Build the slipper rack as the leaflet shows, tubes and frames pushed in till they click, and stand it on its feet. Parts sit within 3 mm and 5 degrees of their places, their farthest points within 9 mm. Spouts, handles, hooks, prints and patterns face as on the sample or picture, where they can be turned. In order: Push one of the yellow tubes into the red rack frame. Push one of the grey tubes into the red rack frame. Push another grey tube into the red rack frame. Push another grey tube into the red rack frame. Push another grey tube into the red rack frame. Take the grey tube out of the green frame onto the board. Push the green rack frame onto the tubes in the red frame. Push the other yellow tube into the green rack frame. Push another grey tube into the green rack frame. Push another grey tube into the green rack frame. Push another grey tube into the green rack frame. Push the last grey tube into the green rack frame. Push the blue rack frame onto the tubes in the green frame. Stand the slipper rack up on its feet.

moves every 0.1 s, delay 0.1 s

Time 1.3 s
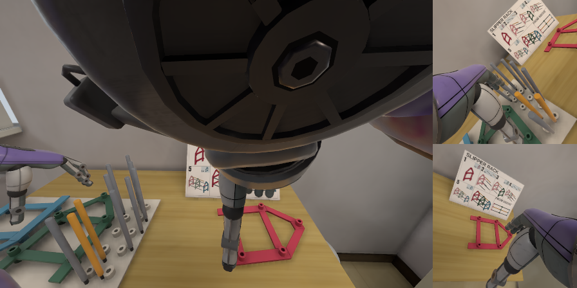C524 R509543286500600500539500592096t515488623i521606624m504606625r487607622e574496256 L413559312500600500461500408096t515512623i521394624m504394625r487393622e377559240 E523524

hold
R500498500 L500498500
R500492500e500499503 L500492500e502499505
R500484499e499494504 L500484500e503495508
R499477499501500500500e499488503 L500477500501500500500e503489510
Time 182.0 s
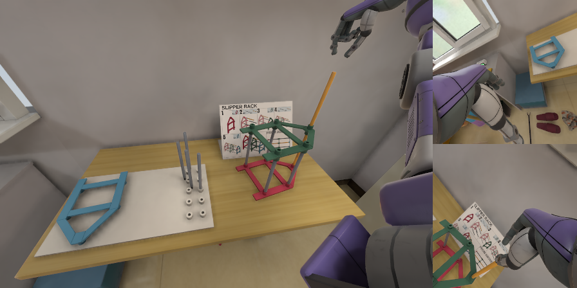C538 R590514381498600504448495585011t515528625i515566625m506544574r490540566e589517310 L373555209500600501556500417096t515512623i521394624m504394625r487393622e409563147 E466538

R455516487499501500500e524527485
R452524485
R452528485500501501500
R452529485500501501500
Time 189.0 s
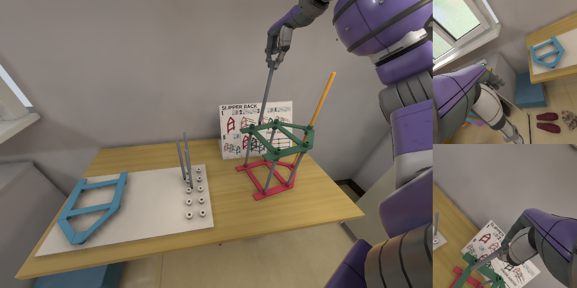C538 R547521381497600503456496590001t515537624i516560625m507545562r490542556e588524312 L373555209500600501556500417096t515512623i521394624m504394625r487393622e409563147 E466538

R539492536
R537497535501500499500
R531502529
R522507521
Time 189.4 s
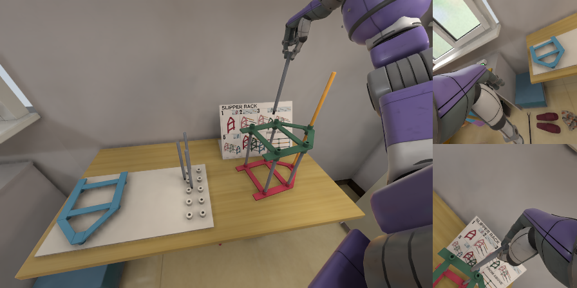C538 R561519393497600503455496589001t515537624i516560625m507545562r490542556e582520316 L373555209500600501556501417096t515512623i521394624m504394625r487393622e409563147 E466538

R513511513
R505512505t502510497r500501500
R501511501
R500510500
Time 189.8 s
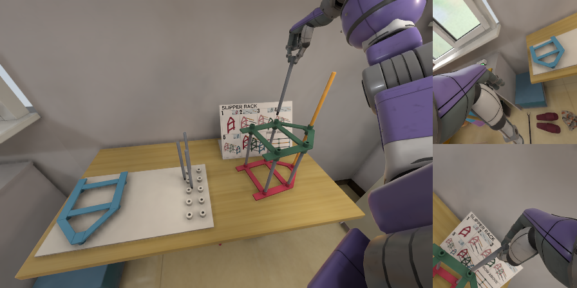C538 R566524398498600503456496590001t515537624i516560625m507545562r490543556e580519317 L373555209500600501556500417096t515512623i521394624m504394625r487393622e409563147 E466538

R499508500
R500504500
hold
hold
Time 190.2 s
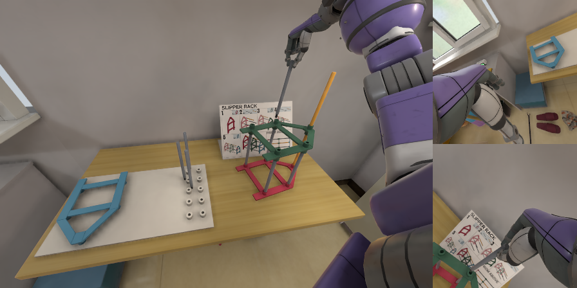C538 R565526398498600504456496590001t516537624i516560625m507545562r490543556e582522316 L373555209500600501556500417096t515512623i521394624m504394625r487393622e409563147 E466538

hold
R500500500
R502502500
R503503500
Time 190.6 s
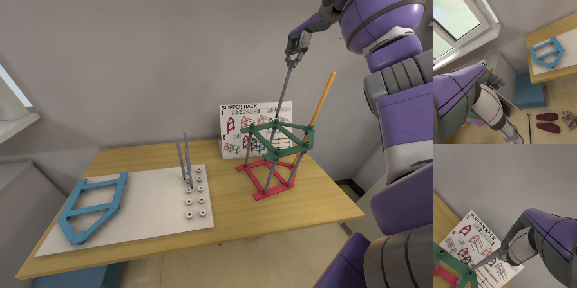C538 R565526398498600504456496590001t516537624i516560625m507545562r490543556e582522316 L373555209500600501556500417096t515512623i521394624m504394625r487393622e409563147 E466538

R503503499
R502503499
R502504500
R501504500
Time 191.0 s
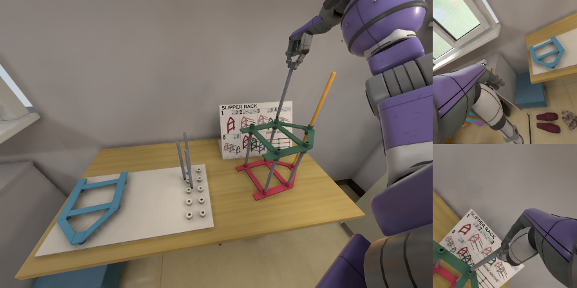C538 R567528398498600504456496590001t516537624i516560625m507545562r490543556e583522315 L373555209500600501556500417096t515512623i521394624m504394625r487393622e409563147 E466538

R500504500
R500505500
R500506500
R499506500
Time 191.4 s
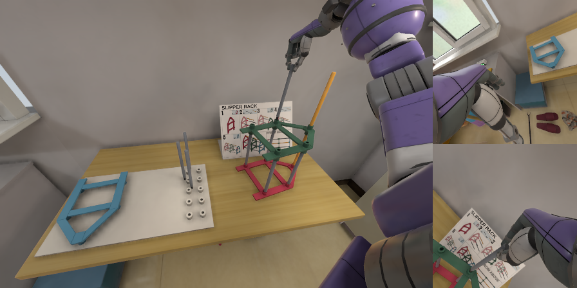C538 R567530398498600503456496590001t516537624i516560625m507545562r490543556e584524315 L373555209500600501556500417096t515512623i521394624m504394625r487393622e409563147 E466538

R498505500
R497505500
R498505500
R498504500
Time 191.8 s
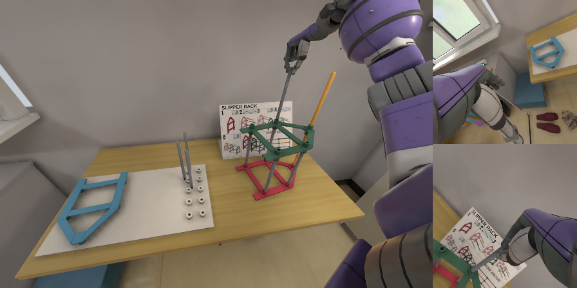C538 R566532398498600504456496590001t516537624i516560625m507545562r490543556e585525314 L373555209500600501556500417096t515512623i521394624m504394625r487393622e409563147 E466538

hold
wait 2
R500501501t502514495i502486495m500500501
R500502500t503521492i504479492
R500503500i504479491
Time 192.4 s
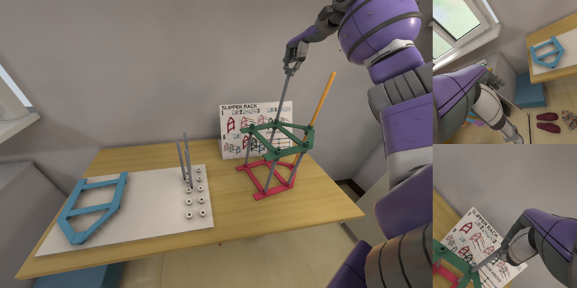C538 R566533398498600504456496590001t516537624i516560625m507545563r490543556e585526314 L373555209500600501556500417096t515512623i521394624m504394625r487393622e409563147 E466538

R500504500i502479491
R501505500t504520492i498479491
R501507500t507520492
R501508500
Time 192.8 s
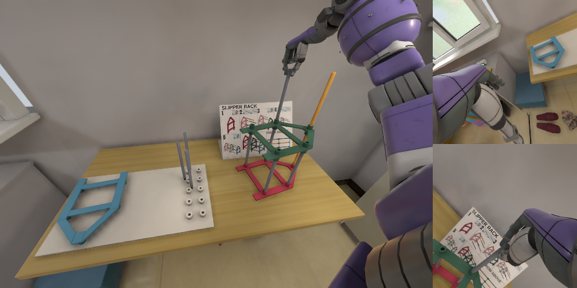C538 R565533398498600504456495590000t513538624i517559625m507545563r490543556e586526314 L373555209500600501556500417096t515512623i521394624m504394625r487393622e409563147 E466538

Rt508521492i503480492m500500499
hold
hold
R501502501t502514495i502487495
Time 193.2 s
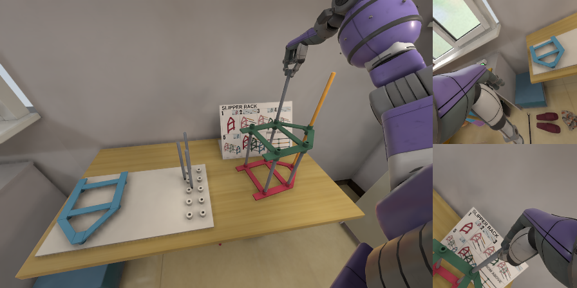C538 R565534398498600504456495589000t516538624i516558625m507545562r490543556e587527314 L373556209500600501556500417096t515512623i521394624m504394625r487393622e409564147 E466538

R500494500t496495501i500503501m500500502r500499503
R499488499t495487502i498511502m500499507r500498506
R498485499t496486502i498512502m500499505r500497507
R494478497i499508501m499499507r500498506
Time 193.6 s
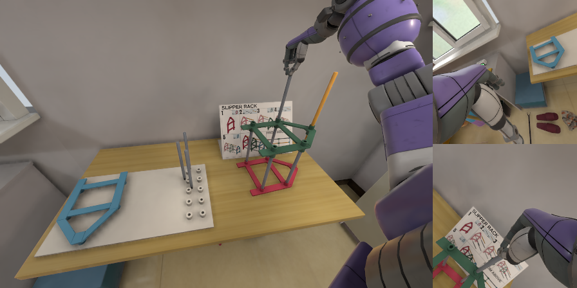C538 R565532397498600504456496590001t516536624i516560625m507544567r490542560e585525315 L373555209500600501556500417096t515512623i521394624m504394625r487393622e409563147 E466538

R487475494t500495500m499499505r500499504e493487503
R472486487500498500500i500501500m500500505
R459504481500496500500r500500502
R453519478500494500500m500500502r500500501
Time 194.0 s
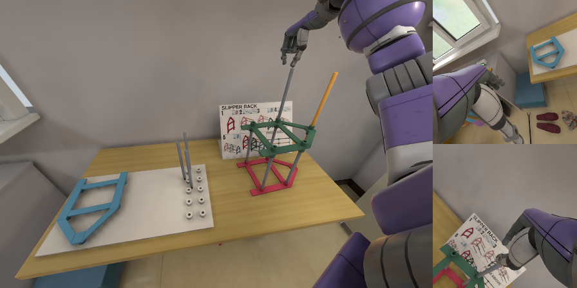C538 R559525395498600504455496589010t515529624i515565625m506543572r490540565e583522315 L373555209500600501556500417096t515512623i521394624m504394625r487393622e409563147 E466538

R454525479500493500500
R453528478499492500500
R453528478499491501500
R453528478499490501500
